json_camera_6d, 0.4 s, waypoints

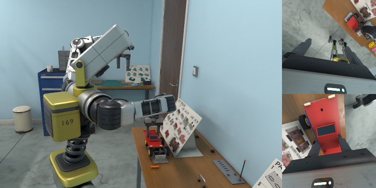R 74 260 1277, -4 96 26, -99 0 -16, 55. L -121 -175 1353, -4 96 27, 58 24 -78, 110. Base. Camera 721, 4 -96 -27
{"right": {"position": [0.074, 0.260, 1.277], "rotation": [0.151, 0.267, -0.952, -0.987, -0.003, -0.158], "gripper": 0.055}, "left": {"position": [-0.121, -0.175, 1.353], "rotation": [0.812, -0.129, 0.569, 0.582, 0.242, -0.776], "gripper": 0.110}, "base": [0.000, 0.000, 0.000]}

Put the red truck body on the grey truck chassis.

{"right": {"position": [0.103, 0.276, 1.286], "rotation": [0.150, 0.259, -0.954, -0.988, 0.009, -0.153], "gripper": 0.045}, "left": {"position": [-0.121, -0.175, 1.353], "rotation": [0.813, -0.129, 0.569, 0.582, 0.242, -0.777], "gripper": 0.110}, "base": [0.000, 0.000, 0.000]}
